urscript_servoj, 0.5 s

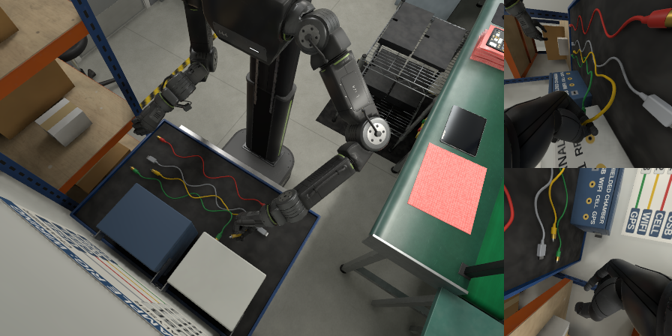R joints -1 -1 -27 124 -45 -76 -27, 471 -158 134, 35 -74 -57, 91 42 0, 13, tips 13 22 105, 13 57 106, 5 37 63, -8 34 56, -18 33 50. L joints 20 57 -36 90 97 -30 -108, 564 310 60, 74 8 -67, -9 100 1, 0, tips 7 -41 102, 16 -30 100, 6 -38 52, -8 -36 47, -18 -35 42. Torso joints 916. Base. Camera 718 435 958, -37 -23 -90, -57 82 3
servoj([-0.0115, -0.0144, -0.4753, 2.1631, -0.7838, -1.3349, -0.4674]) # right
rq_move(215) # right
set_thumb([0.013, 0.022, 0.105]) # right
set_index([0.013, 0.057, 0.106]) # right
set_middle([0.005, 0.037, 0.063]) # right
set_ring([-0.008, 0.034, 0.056]) # right
set_little([-0.018, 0.033, 0.050]) # right
servoj([0.3526, 1.0015, -0.6197, 1.5746, 1.6846, -0.5171, -1.8831]) # left
rq_move(255) # left
set_thumb([0.007, -0.041, 0.102]) # left
set_index([0.016, -0.030, 0.100]) # left
set_middle([0.006, -0.038, 0.052]) # left
set_ring([-0.008, -0.036, 0.047]) # left
set_little([-0.018, -0.035, 0.042]) # left
set_torso([0.916])
set_base([0.000, 0.000, 0.0000])

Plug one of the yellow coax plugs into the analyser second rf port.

servoj([-0.0105, -0.0144, -0.4747, 2.1622, -0.7828, -1.3354, -0.4686]) # right
set_index([0.012, 0.057, 0.105]) # right
set_middle([0.006, 0.037, 0.063]) # right
set_little([-0.018, 0.032, 0.050]) # right
servoj([0.0832, 0.9780, -0.4019, 1.8060, 0.7058, -0.4635, -0.8264]) # left
set_thumb([0.015, -0.059, 0.093]) # left
set_index([0.019, -0.017, 0.091]) # left
set_middle([0.006, -0.037, 0.053]) # left
set_little([-0.018, -0.034, 0.043]) # left
set_base([0.000, 0.000, 0.0004])
